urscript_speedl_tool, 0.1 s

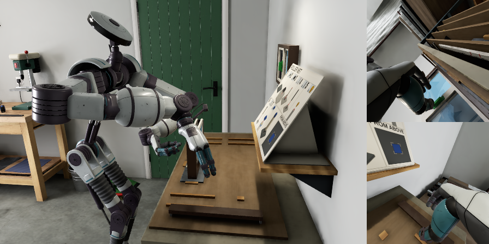R 72 454 937, 29 96 1, 13 -3 -99, 66, tips 21 15 153, 30 101 154, 6 101 154. L -57 544 1372, 94 -17 -29, 27 -17 95, 27, tips 21 -34 153, 30 -82 155, 6 -82 154. Base. Camera 653, -1 28 96, 100 4 0

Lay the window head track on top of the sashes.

speedl(in_tool([-0.048, 0.104, 0.139, -0.01, -0.03, 0.62]), a=5) # right
rq_move(115) # right
set_thumb([0.000, 0.000, 0.000]) # right
set_index([0.000, 0.000, 0.000]) # right
set_middle([0.000, 0.000, 0.000]) # right
speedl(in_tool([0.000, 0.000, 0.000, 0.00, 0.00, 0.00]), a=5) # left
rq_move(197) # left
set_thumb([0.000, 0.000, 0.000]) # left
set_index([0.000, 0.000, 0.000]) # left
set_middle([0.000, 0.000, 0.000]) # left
set_base([0.000, 0.000, 0.00])
